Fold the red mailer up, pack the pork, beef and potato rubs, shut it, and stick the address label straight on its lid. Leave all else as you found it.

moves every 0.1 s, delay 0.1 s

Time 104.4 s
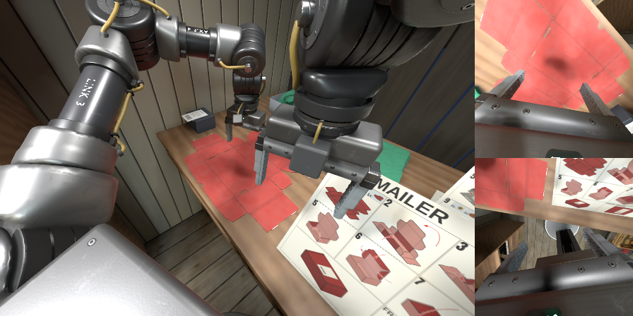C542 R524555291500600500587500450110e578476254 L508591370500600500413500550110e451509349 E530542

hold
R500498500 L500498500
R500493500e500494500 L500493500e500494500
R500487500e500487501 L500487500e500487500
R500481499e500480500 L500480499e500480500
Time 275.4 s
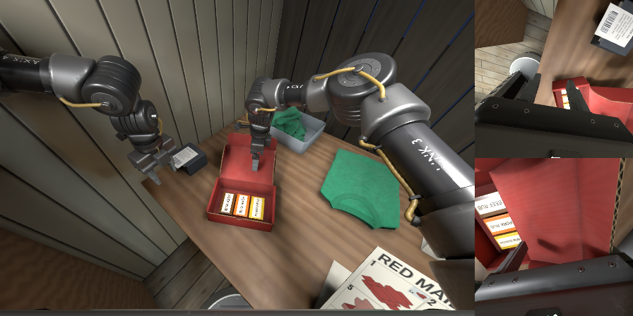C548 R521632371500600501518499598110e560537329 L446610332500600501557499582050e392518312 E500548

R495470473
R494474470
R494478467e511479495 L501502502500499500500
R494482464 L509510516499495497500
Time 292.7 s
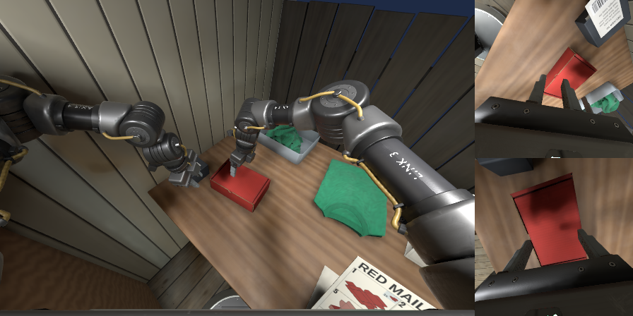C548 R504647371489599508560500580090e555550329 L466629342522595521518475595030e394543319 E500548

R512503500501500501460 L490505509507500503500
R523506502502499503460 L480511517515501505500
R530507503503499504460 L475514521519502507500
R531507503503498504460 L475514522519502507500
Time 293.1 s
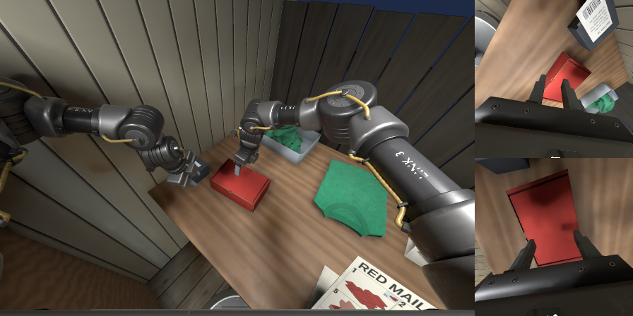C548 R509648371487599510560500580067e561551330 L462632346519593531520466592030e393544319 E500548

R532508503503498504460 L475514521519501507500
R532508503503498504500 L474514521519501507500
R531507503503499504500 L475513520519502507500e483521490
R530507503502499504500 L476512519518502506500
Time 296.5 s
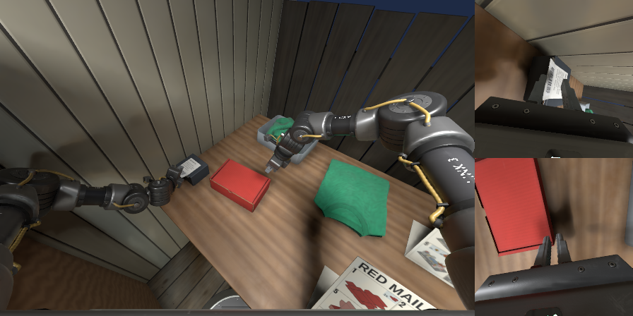C548 R536654374475595517556500583013e592554326 L434662379502552585541421547030e380586303 E500548

hold
L501500502
hold
L501500502
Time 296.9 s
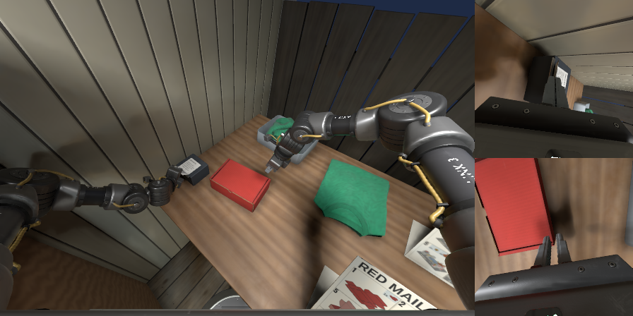C548 R536654374475595517556500583013e592554327 L434662379502552585541421547000e380586303 E500548

L503487504e498490503
L505472506e495483504
L509463505e493480503
L513464501e495483503
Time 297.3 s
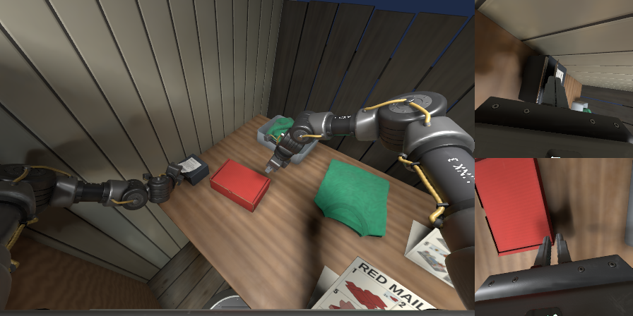C548 R536655374475595517556500583013e592554326 L435657380502552586541421547000e379583303 E500548

L517467498e499487505
L519472496
L516482496
L510489498
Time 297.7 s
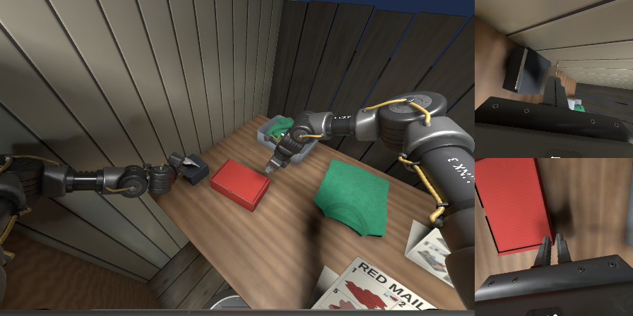C548 R536654374475595517556500583013e592554327 L441643380502552586541421547000e378577305 E500548

L505495499
hold
hold
L521500496500499500500
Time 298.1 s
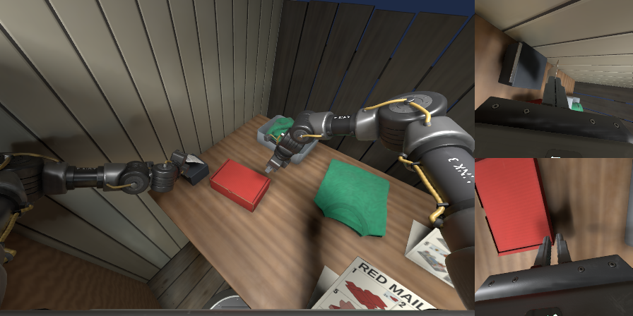C548 R536654374475595517556500583013e592554326 L444640379502552586541421547000e379576306 E500548

L542501491499498500500
L552500489499497500500
L552500489499497501500
L549500489500497501500
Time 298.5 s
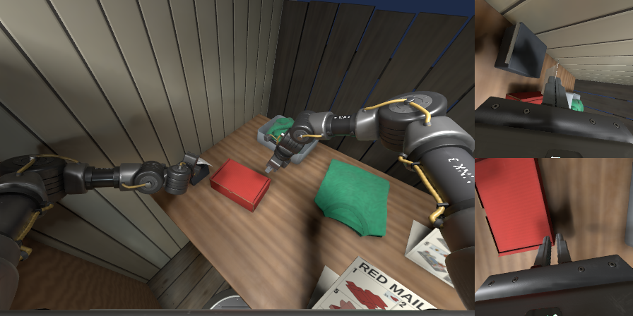C548 R536654374475595517556500583013e592554326 L458640376500553585539422548000e388583310 E500548

L546500489500497501500
L547500489
L549500489499498500500
L550500489499497500500
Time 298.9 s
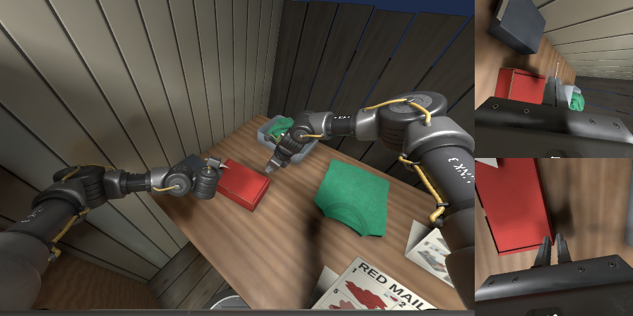C548 R536654374475595517556500583013e592554326 L478640372496553585539423550000e405595313 E500548

L552500488500497501500
L551499488500497501500
L548501489
L529512493499499500500
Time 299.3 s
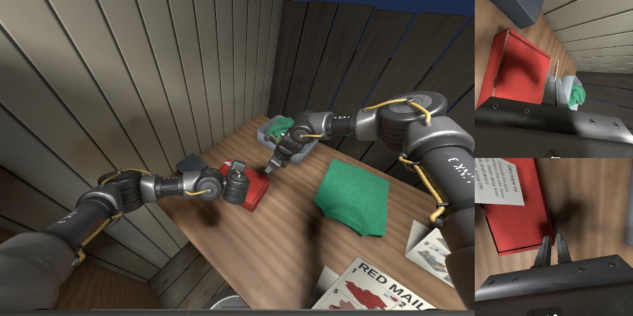C548 R536654374475595517556500583013e592554326 L499640367492554584537423552000e427602314 E500548

L509523496500499500500
L496525495
L492520491
L492518490
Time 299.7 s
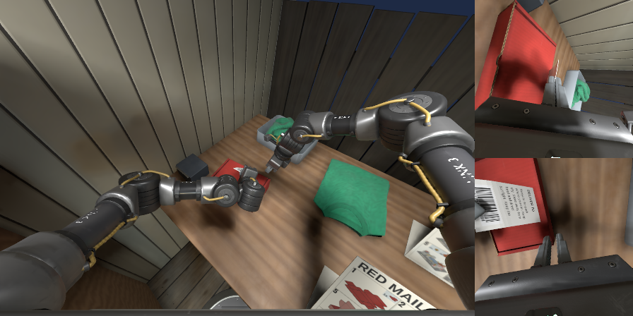C548 R536654374475595517556500583013e592554326 L506648365491554584536424553000e435603314 E500548

R498501501 L494519490
R487507506498501497500 L495519492
R473513511496502494500 L496519493
R461514512494501492500 L496518497
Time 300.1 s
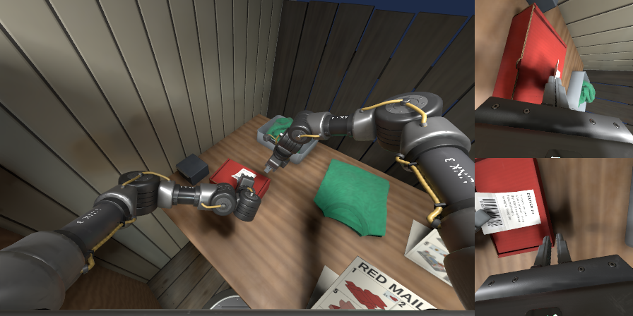C548 R534656376476596517556500583013e588555328 L503656361491554584536423553000e434603314 E500548

R458511508494500491500 L496516499
R463508499496500493500 L498509499
R472507491498500496500
R486508491499500498500
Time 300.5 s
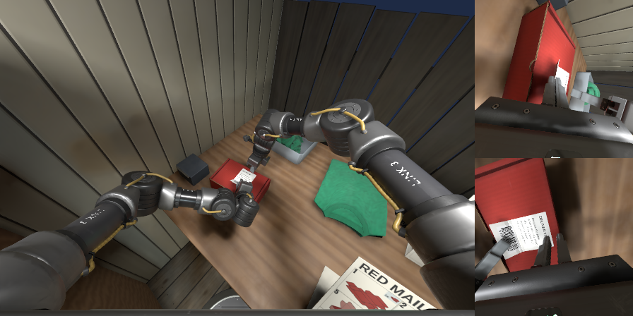C548 R517661377488599508557500582013e559562329 L503662360491554584536423553000e437603313 E500548

R496507496
R500505499
hold
hold
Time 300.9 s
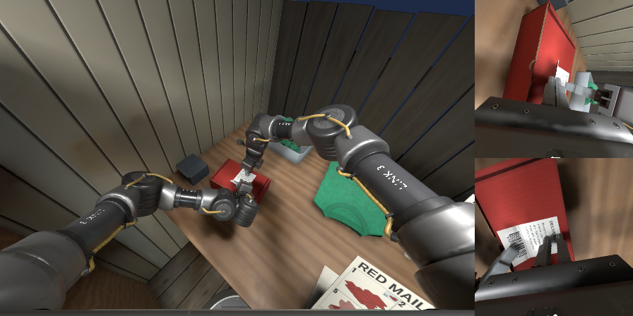C548 R514663376489599508557500582013e556564329 L503662360491554584536424553000e435604314 E500548

R500500500
hold
R500503500 L500499501500500500516
R500508500 L501497502
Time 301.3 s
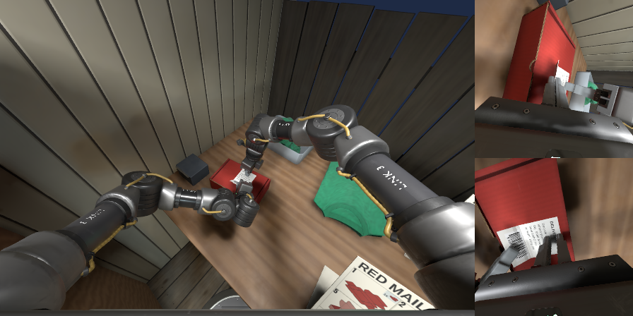C548 R514664376489599508557500582013e556564329 L503662360491554584536423553000e435604314 E500548

R500509500 L502496503
L502497503
L499495499
L494489492
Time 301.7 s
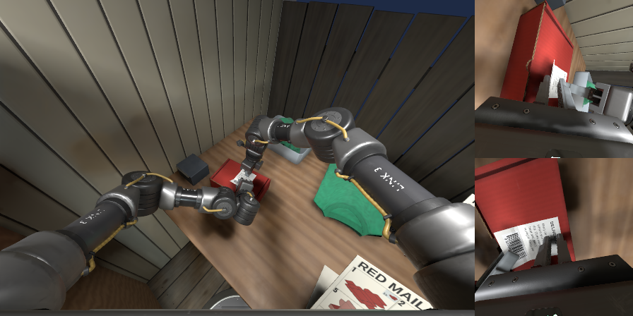C548 R514665377489599509557499582013e556565329 L503660361491554584536423553016e436603314 E500548

L485486490499502499500
L472486492497506497500
R501502501 L461488500495509494500
R501495501e502491501 L456493509494511492500
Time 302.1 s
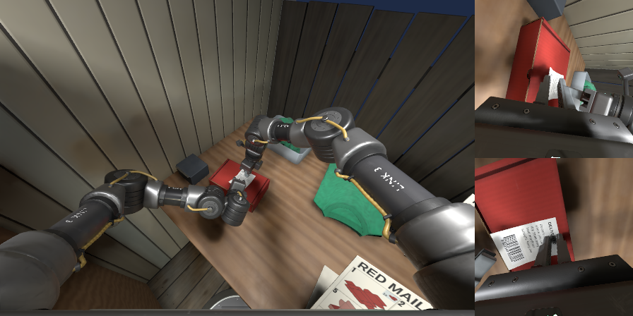C548 R513665376489599508556500583013e555565329 L495655358497556583537424553016e426602315 E500548

R495491492 L456494515494512491500
R484491476 L459491517495512491500
R481498470 L461486518495511492500
R489505482 L463482520495510493500
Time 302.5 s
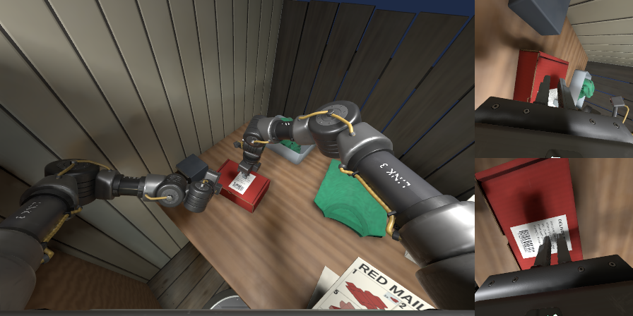C548 R509662369489599508557500582013e557561328 L477652363518561577536423553016e399590312 E500548

R497510495 L471485518496508495500
R500511501 L486493511
R501508502
R502505500
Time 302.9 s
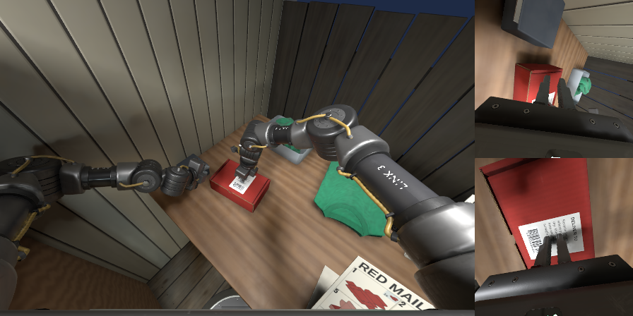C548 R508665368489599508557500582012e557563329 L468647369528563572536424553016e385581308 E500548

R502501500 L501500500
R502494500
R495490493
R484491478
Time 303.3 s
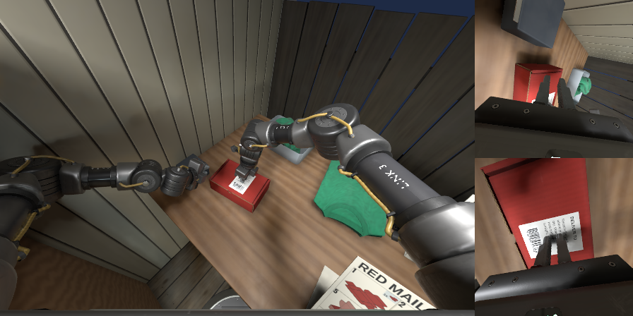C548 R508664367489599508557500582013e557563328 L468647369528564572537424553016e385581308 E500548

R482498473
R490505484
R498510496
R501511501
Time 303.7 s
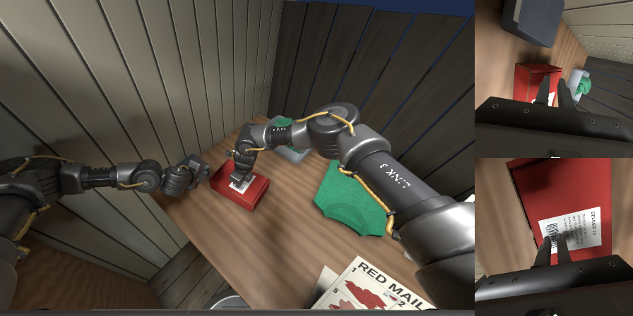C548 R503664360489599508557500582013e556563329 L468647369528563572536423553016e385581309 E500548

R501508501
R500504500
hold
R499504499
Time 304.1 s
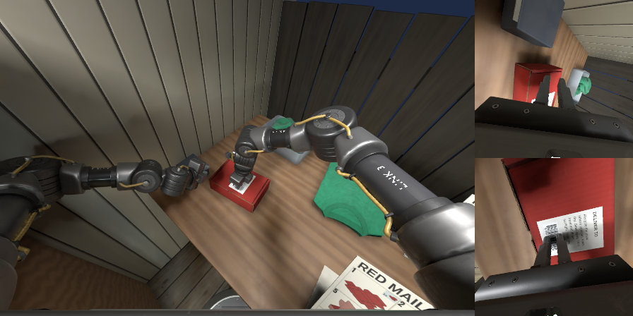C548 R502666360489599508557499582013e556564329 L468647369528563572537424553016e385582309 E500548

R499504498
hold
hold
hold
R499498499499500500540e499495500 L502492500498500501540
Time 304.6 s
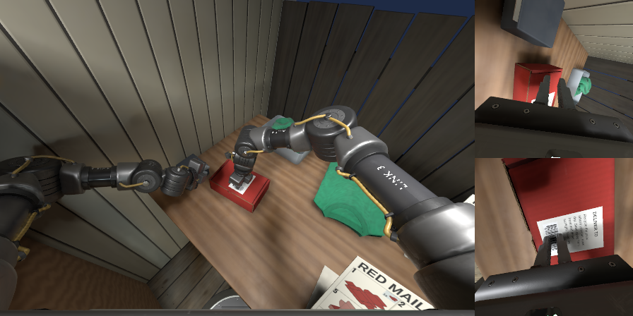C548 R502666359489599509557499582013e556564329 L468647369528563572537424553016e385582308 E500548

R500490498499500500540e500489502 L503483499495500502540
R503474497500500500540 L504477499494500503540
R510462494500499500538 L504477498494500504540
R522463485499495499500 L505477497495500504528
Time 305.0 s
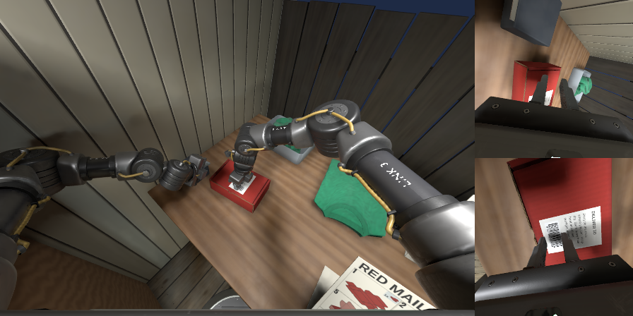C548 R503661358489599508557499582037e557559329 L469641368527568569538427557032e387576311 E500548

R535471476498490497500 L504479497495500504500
R543478470497488496500e537472499 L502487498
R546481469497488495500
R545481469497489495500
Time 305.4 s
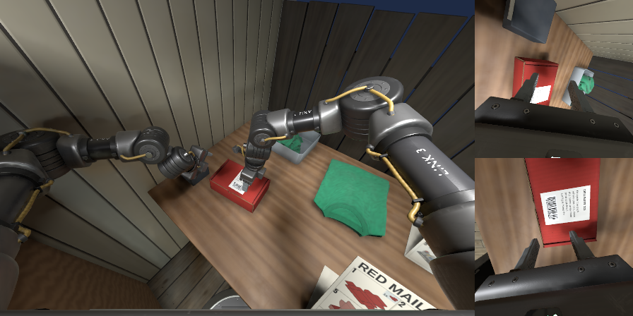C548 R515648350492600506547499588060e571547330 L470633368523573564542433561060e391568317 E500548

R544481468497489495500
R543483470498489496500
R538485474498490496500 L500500500500500501500
R528490482498493497500e519485493
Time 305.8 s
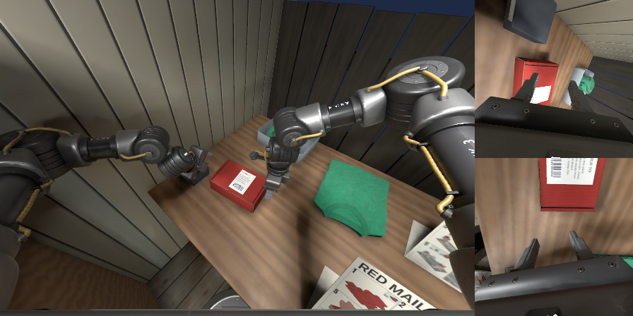C548 R533640337497600502532499595060e587538327 L470633367523573564542433561060e392568317 E500548

R515494490498496498500
R505498496
hold
R500500500
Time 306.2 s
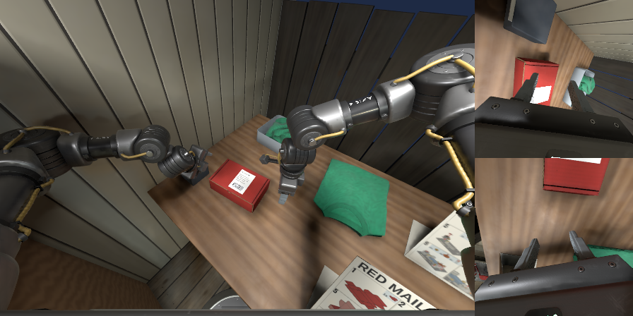C548 R541636332500600500525500597060e592534325 L470633368523573564542433561060e391568317 E500548

hold
hold
hold
hold
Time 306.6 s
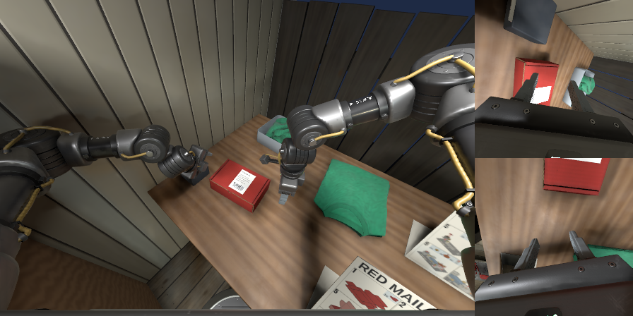C548 R541636332500600500525500597060e592534325 L470633368523573564542433561060e391568317 E500548

hold
hold
hold
hold
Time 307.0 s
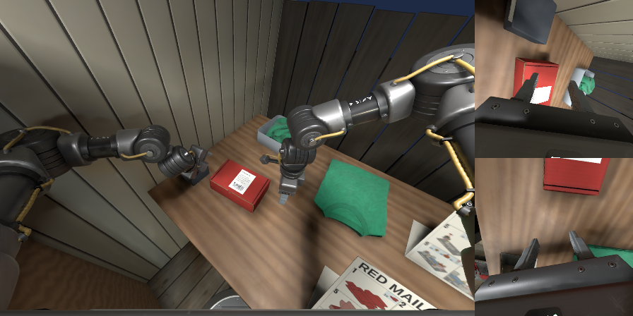C548 R541636332501600500525500597060e592534325 L470633368523573564542433561060e392568317 E500548

hold
hold
hold
hold
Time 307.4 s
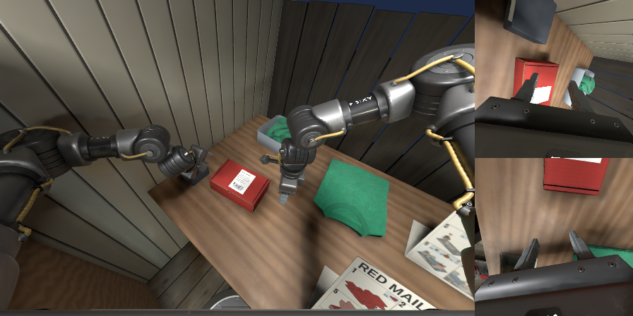C548 R541636332500600500525500597060e592534325 L470633368523573564542433561060e392568317 E500548

hold
hold
hold
hold
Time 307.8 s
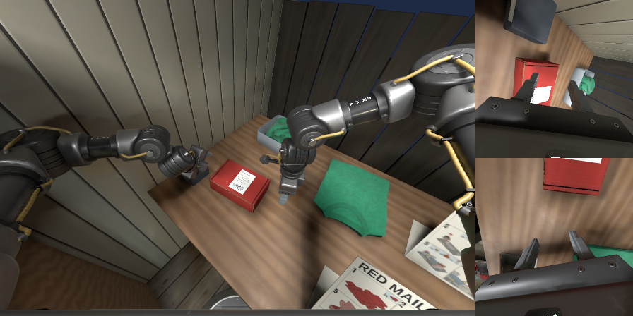C548 R541636332500600500525500597060e592534325 L470633368523573564542433561060e392568317 E500548

done
